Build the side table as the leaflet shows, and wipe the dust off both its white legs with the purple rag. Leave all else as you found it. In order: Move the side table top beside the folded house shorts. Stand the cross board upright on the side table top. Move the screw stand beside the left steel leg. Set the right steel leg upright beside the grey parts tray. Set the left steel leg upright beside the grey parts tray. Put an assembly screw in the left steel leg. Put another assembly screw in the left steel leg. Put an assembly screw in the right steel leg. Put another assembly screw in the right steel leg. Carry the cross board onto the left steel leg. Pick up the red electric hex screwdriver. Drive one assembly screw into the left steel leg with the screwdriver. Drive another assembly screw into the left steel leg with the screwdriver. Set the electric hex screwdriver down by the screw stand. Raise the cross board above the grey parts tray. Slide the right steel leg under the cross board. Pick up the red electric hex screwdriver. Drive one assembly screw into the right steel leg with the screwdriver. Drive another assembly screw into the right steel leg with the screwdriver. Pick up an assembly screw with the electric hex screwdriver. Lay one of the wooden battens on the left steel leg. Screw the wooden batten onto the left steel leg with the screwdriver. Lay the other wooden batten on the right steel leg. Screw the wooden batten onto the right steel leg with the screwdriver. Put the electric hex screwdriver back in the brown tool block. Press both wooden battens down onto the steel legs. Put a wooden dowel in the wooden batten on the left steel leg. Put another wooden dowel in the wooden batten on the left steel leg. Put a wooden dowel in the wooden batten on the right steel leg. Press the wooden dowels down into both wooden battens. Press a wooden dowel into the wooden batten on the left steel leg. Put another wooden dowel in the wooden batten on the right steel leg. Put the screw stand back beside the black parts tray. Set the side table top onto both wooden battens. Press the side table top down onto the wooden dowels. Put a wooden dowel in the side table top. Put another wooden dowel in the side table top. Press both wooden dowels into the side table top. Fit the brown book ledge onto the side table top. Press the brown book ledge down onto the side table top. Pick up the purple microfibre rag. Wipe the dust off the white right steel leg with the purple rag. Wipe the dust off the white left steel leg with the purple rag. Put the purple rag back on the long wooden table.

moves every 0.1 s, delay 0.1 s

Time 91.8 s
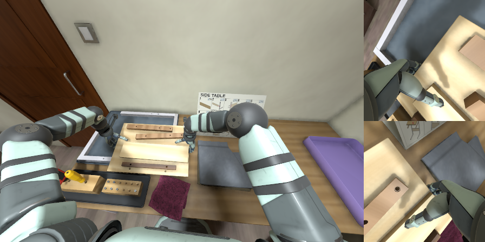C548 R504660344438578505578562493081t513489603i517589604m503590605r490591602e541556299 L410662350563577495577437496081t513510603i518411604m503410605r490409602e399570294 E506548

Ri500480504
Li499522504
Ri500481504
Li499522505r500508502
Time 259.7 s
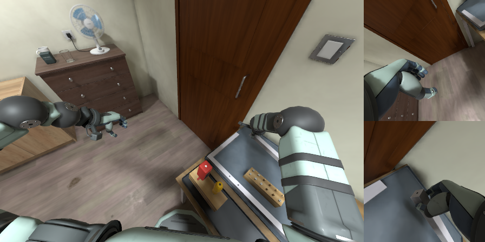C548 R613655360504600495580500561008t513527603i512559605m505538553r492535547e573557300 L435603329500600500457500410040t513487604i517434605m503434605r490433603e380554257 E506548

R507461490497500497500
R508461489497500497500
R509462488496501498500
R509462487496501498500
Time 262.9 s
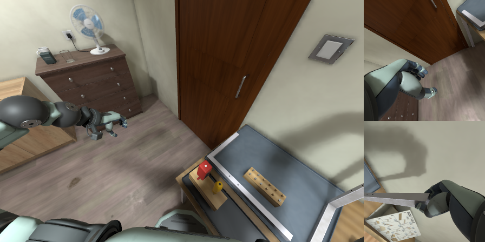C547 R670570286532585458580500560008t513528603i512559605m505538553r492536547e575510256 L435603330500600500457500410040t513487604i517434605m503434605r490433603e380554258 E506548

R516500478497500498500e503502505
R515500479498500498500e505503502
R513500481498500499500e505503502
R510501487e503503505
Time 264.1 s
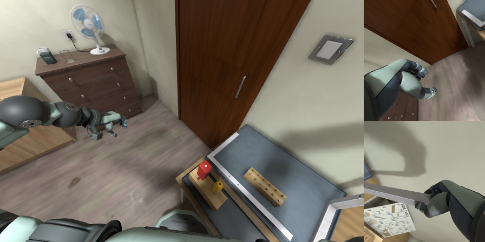C547 R678569274535582454580499560008t513527603i513559605m505538553r492536547e577511258 L435603330500600500457500410040t513487604i517434605m503434605r490433603e380554258 E506548

hold
hold
hold
hold
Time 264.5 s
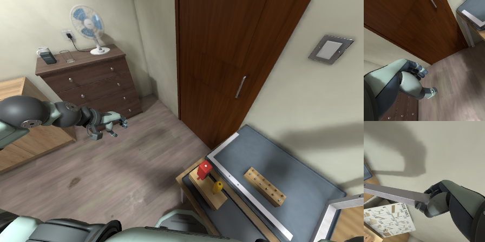C547 R678569275535582454580499560008t513527603i513559605m505538553r492536547e577511258 L435603330500600500457500410040t513487604i517434605m503434605r490433603e380554258 E506548

hold
hold
hold
hold
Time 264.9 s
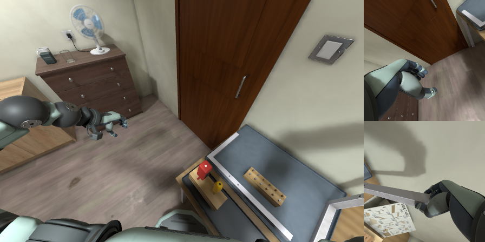C547 R678569275535582454580499560008t513527603i513559605m505538553r492536547e577511258 L435603330500600500457500410040t513487604i517434605m503434605r490433603e380554258 E506548

hold
hold
hold
hold
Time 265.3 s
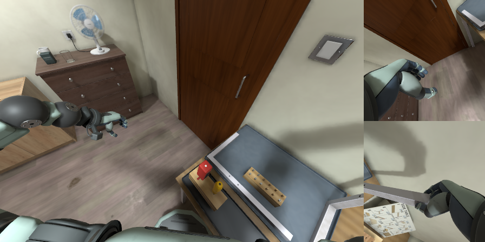C547 R678569275535582454580499560008t513527603i513559605m505538553r492536547e577511258 L435603330500600500457500410040t513487604i517434605m503434605r490433603e380554258 E506548

hold
hold
hold
hold
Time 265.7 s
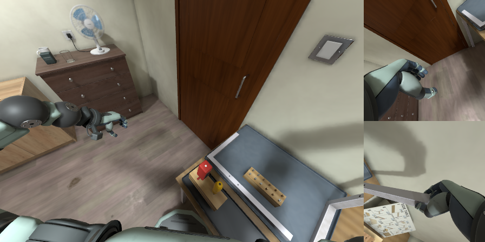C547 R678569275535582454580499560008t513527603i513559605m505538553r492536547e577511258 L435603330500600500457500410040t513487604i517434605m503434605r490433603e380554258 E506548

hold
hold
hold
hold
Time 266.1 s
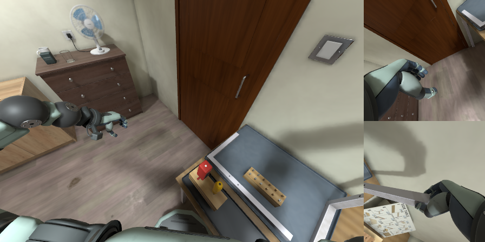C547 R678569275535582454580499560008t513527603i513559605m505538553r492536547e577511258 L435603330500600500457500410040t513487604i517434605m503434605r490433603e380554258 E506548

hold
hold
hold
hold
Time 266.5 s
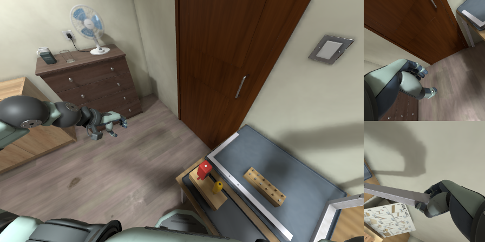C547 R678569275535582454580499560008t513527603i513559605m505538553r492536547e577511258 L435603330500600500457500410040t513487604i517434605m503434605r490433603e380554258 E506548

hold
hold
hold
hold
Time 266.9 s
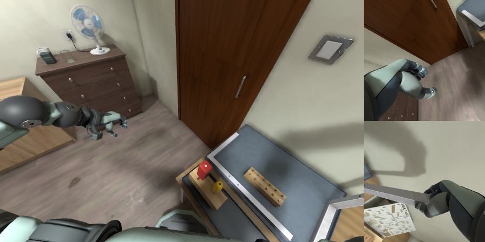C547 R678569275535582454580499560008t513527603i513559605m505538553r492536547e577511258 L435603330500600500457500410040t513487604i517434605m503434605r490433603e380554258 E506548

hold
hold
hold
hold
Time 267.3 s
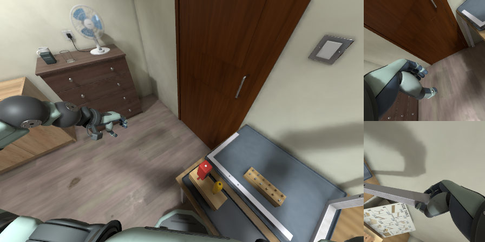C547 R678569275535582454580499560008t513527603i513559605m505538553r492536547e577511258 L435603330500600500457500410040t513487604i517434605m503434605r490433603e380554258 E506548

hold
hold
hold
hold
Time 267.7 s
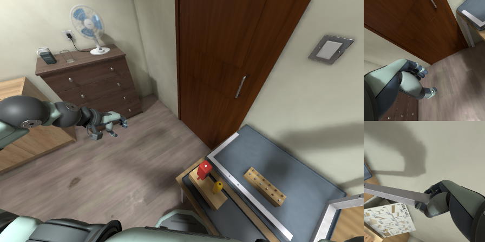C547 R678569275535582454580499560008t513527603i513559605m505538553r492536547e577511258 L435603330500600500457500410040t513487604i517434605m503434605r490433603e380554258 E506548

hold
hold
hold
hold
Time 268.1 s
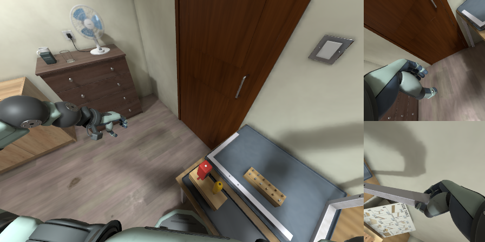C547 R678569275535582454580499560008t513527603i513559605m505538553r492536547e577511258 L435603330500600500457500410040t513487604i517434605m503434605r490433603e380554258 E506548

hold
hold
hold
hold
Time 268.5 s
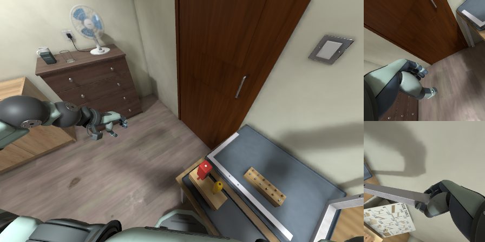C547 R678569275535582454580499560008t513527603i513559605m505538553r492536547e577511258 L435603330500600500457500410040t513487604i517434605m503434605r490433603e380554258 E506548

hold
hold
hold
hold
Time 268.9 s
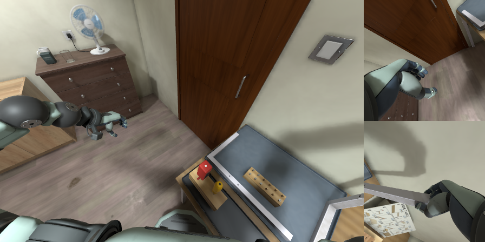C547 R678569275535582454580499560008t513527603i513559605m505538553r492536547e577511258 L435603330500600500457500410040t513487604i517434605m503434605r490433603e380554258 E506548

hold
hold
hold
hold
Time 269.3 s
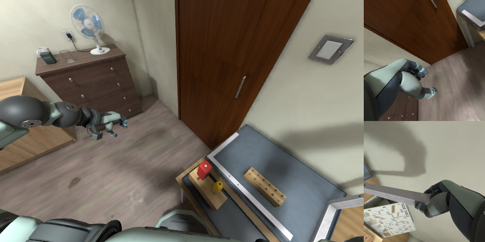C547 R678569275535582454580499560008t513527603i513559605m505538553r492536547e577511258 L435603330500600500457500410040t513487604i517434605m503434605r490433603e380554258 E506548

hold
hold
hold
hold
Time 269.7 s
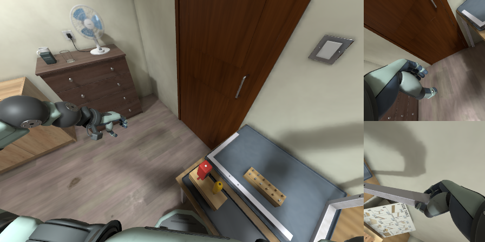C547 R678569275535582454580499560008t513527603i513559605m505538553r492536547e577511258 L435603330500600500457500410040t513487604i517434605m503434605r490433603e380554258 E506548

hold
hold
hold
hold
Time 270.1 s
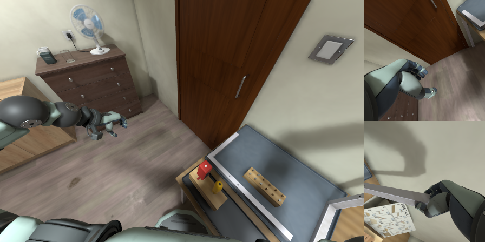C547 R678569275535582454580499560008t513527603i513559605m505538553r492536547e577511258 L435603330500600500457500410040t513487604i517434605m503434605r490433603e380554258 E506548

hold
hold
hold
hold
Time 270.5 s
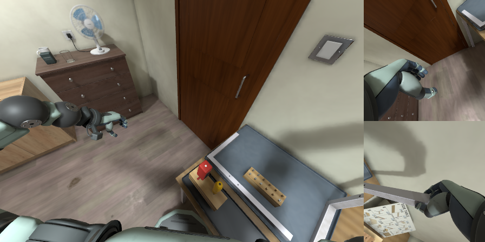C547 R678569275535582454580499560008t513527603i513559605m505538553r492536547e577511258 L435603330500600500457500410040t513487604i517434605m503434605r490433603e380554258 E506548

hold
hold
hold
hold
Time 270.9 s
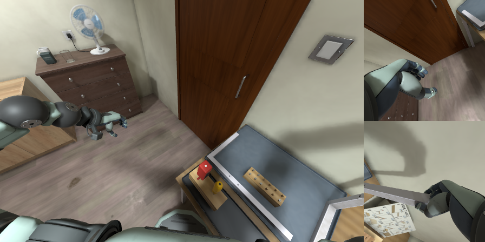C547 R678569275535582454580499560008t513527603i513559605m505538553r492536547e577511258 L435603330500600500457500410040t513487604i517434605m503434605r490433603e380554258 E506548

hold
hold
hold
hold
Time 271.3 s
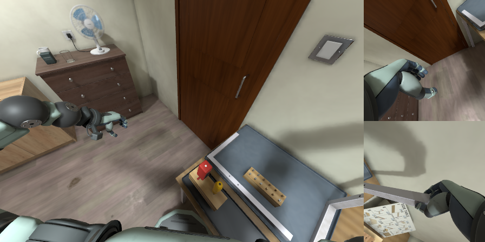C547 R678569275535582454580499560008t513527603i513559605m505538553r492536547e577511258 L435603330500600500457500410040t513487604i517434605m503434605r490433603e380554258 E506548

hold
hold
hold
Rt504538476
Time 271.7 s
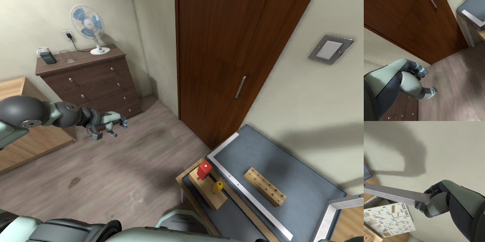C547 R678569275535582454580499560008t513527603i513559605m505538553r492536547e577511258 L435603330500600500457500410040t513487604i517434605m503434605r490433603e380554258 E506548

hold
hold
hold
hold
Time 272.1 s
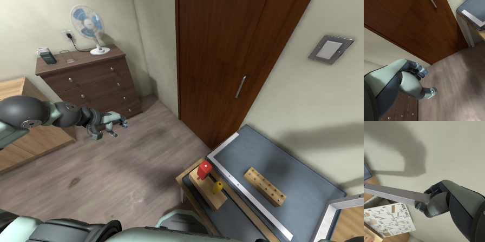C547 R678569275535582454580499560008t513527603i513559605m505538553r492536547e577511258 L435603330500600500457500410040t513487604i517434605m503434605r490433603e380554258 E506548

hold
hold
hold
hold
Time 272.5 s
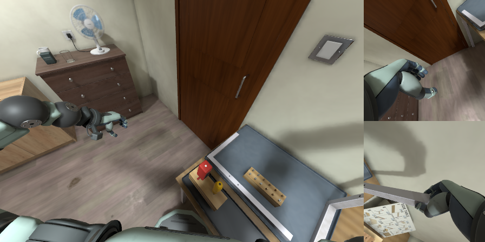C547 R678569275535582454580499560008t513527603i513559605m505538553r492536547e577511258 L435603330500600500457500410040t513487604i517434605m503434605r490433603e380554258 E506548

hold
hold
R500501498t501527487i506461480
R499501497t500507498i501490498
R499501497500500501500t500499500i500501500
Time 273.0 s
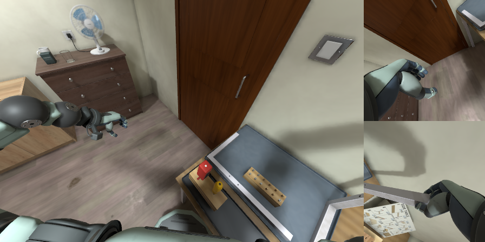C548 R678569274535582455580499560010t513526603i513558605m505538552r492536547e576511258 L435603330500600500457500410040t513487604i517434605m503434605r490433603e380554258 E506548

hold
Ri500501500
Rt500500499
Rt500497500i500503500
Rt500490501i500507500m500498503r500499503
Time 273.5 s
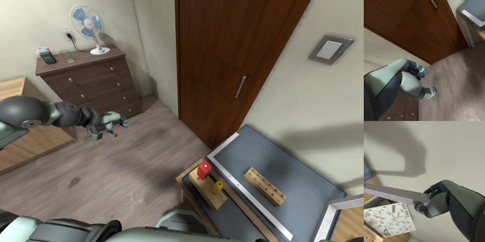C547 R678569274535582455580500560013t513524603i513562605m505538553r492536547e577511258 L435603330500600500457500410040t513487604i517434605m503434605r490433603e380554258 E506548

R500498498t500485501i500511500m500499505r500498505
R500492498t500486501i500510500m500499508r500498506
R500480499i500505500m500500507r500499505
R499469499i500501500r500499504
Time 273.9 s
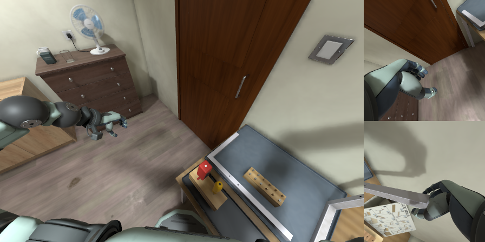C547 R678568274534582454580500560030t513512604i513572606m505537558r492534551e576510258 L435603330500600500457500410040t513487604i517434605m503434605r490433603e380554258 E506548

R496464499t500499500i500499500
R492465498i500498500
R482473495i500498500
R472483494e468495502
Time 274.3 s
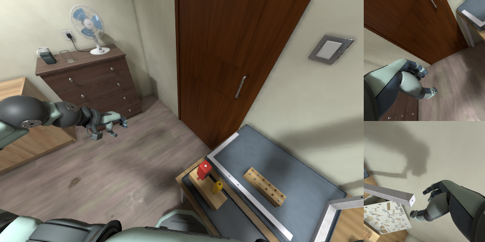C547 R675552274534582455580500560034t513508604i513572605m505537562r492533555e570508254 L435603330500600500457500410040t513487604i517434605m503434605r490433603e380554258 E506548

R464490493e460497508
R460493493e457499509
R462494492e460501506
R467495493
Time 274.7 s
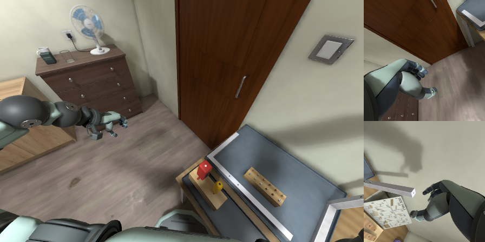C547 R662548271535582455580500560033t513508604i513571605m505537562r492533555e557507257 L435603330500600500457500410040t513487604i517434605m503434605r490433603e380554258 E506548

R478497494
R489499496
R497500498
hold
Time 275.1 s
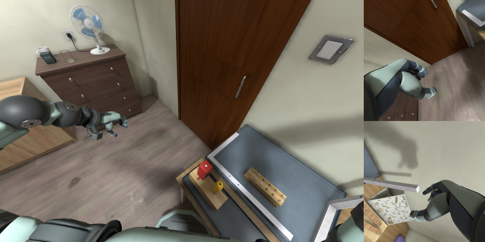C547 R651547270535582455580500560033t513508604i513571605m505537562r492533555e546507256 L435603330500600500457500410040t513487604i517434605m503434605r490433603e380554258 E506548

hold
hold
hold
hold
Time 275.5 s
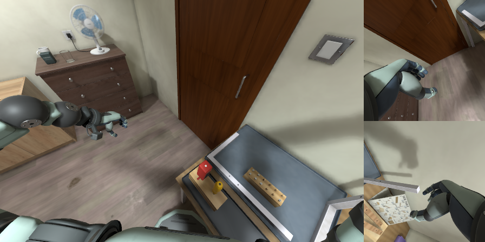C548 R651547270534582455580500560033t513508604i513571605m505537562r492533555e546507256 L435603330500600500457500410040t513487604i517434605m503434605r490433603e380554258 E506548

R501501498
hold
hold
hold
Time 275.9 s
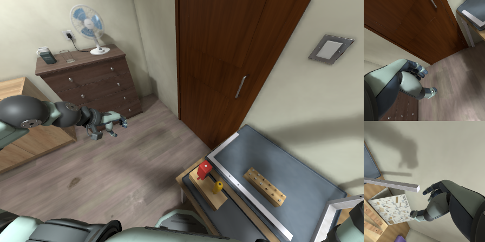C547 R651547269534582455580500560033t513508604i513571605m505537562r492533555e546507256 L435603330500600500457500410040t513487604i517434605m503434605r490433603e380554258 E506548

hold
hold
hold
hold
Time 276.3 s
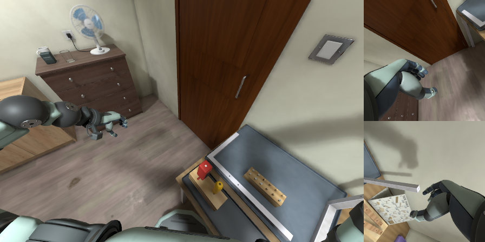C547 R651547269534582455580500560033t513508604i513571605m505537562r492533555e546507256 L435603330500600500457500410040t513487604i517434605m503434605r490433603e380554258 E506548

hold
hold
R501501500499498501500t500503500i500497500 L497503497t500497500i500503500m500503500r500503500
R501502502498495502500t500505500i500496500 L493507495501500498500t500495500i500505500m500505500r500505500
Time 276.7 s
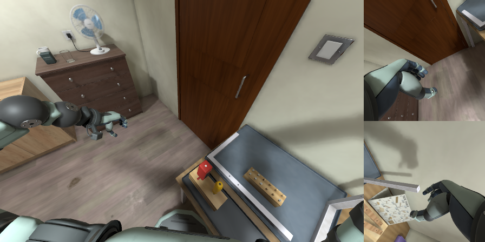C547 R651547269534582454580500560033t513508604i513571605m505537562r492533555e546507256 L435603330500600500457500410040t513487604i517434605m503434605r490434603e380555258 E506548

R500503506495488505500i500495500 L484516490503501496500t500499500i501500500m500500501
R499505510493482508500t499500500i500499500e513499500 L474524484505501495500t501487498i500506499m500503499
R499506513491478510500t500513498i501487498m500500499r500501499e518500504 L466526480505501495500t500499500i500501500m500502500e498589475
R500507514490476512500t500501500i500499500m499500500r500500501e523500503 L462522477505501496500t500495499i500503499m500503499e506567465
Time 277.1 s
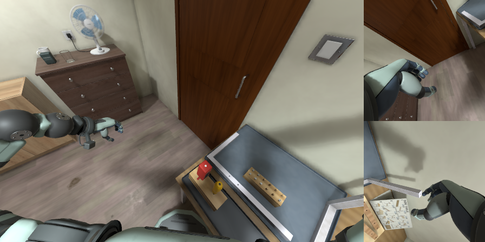C547 R651549273536581455565513575027t513512604i513567605m505537562r492533555e551506256 L427611325507600505456508410028t513479604i518439605m503438605r490438603e376588251 E506548

R502509514490476512500t500505500i500495500m499500500r500500501 L459512472505501500500t499504501i500499501m500501501e506536457
R503509514491476512500t500496501i499504501m500500501 L457500469504502503500e503510455
R502508514491475512500 L457491469502501504500e500489459
R501507514490475512500 L458486472499500505500e499478464
